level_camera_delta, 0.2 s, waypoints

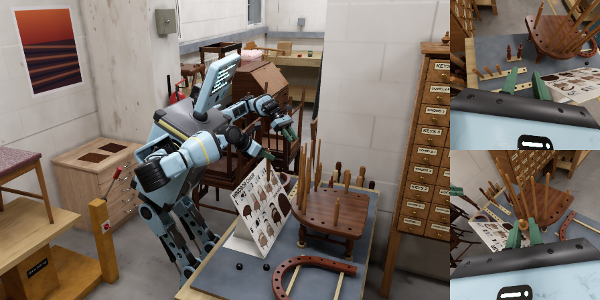R 161 569 1271, 76 57 31, 37 0 -93, 16. L 328 659 1690, 50 64 -58, -76 0 -65, 30. Base. Camera 1755, -1 39 92, 100 2 0

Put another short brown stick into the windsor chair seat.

R520506460500500500484 L532534523500499500500 B499500500
